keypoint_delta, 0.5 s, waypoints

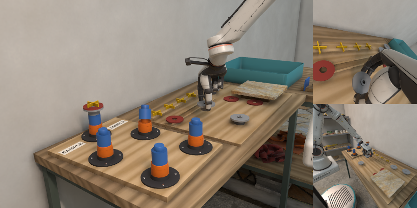R 191 445 1238, 0 100 0, -3 0 100, 66, tips 22 20 177, 34 108 178, 9 107 178, -14 58 84, -30 58 75. Base. Camera 1355, -1 34 94, 100 4 0

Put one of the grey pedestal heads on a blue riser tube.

R428442440511499516490500485t501508499i499496499m500496499r500503495l500501497 B500500500
